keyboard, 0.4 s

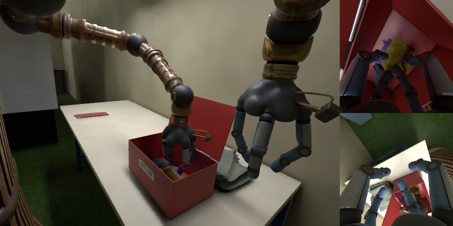R 217 198 346, 0 100 0, -82 0 58, 33, tips 0 -35 179, 58 0 179, 0 17 179, -57 0 179. L 50 394 601, 0 100 0, 41 1 -91, 49, tips 0 35 179, 42 0 179, 0 -34 179, 3 0 169. Base. Camera 496, 2 28 96, 100 -6 0

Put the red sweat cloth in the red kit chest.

L> d2 f13 s1
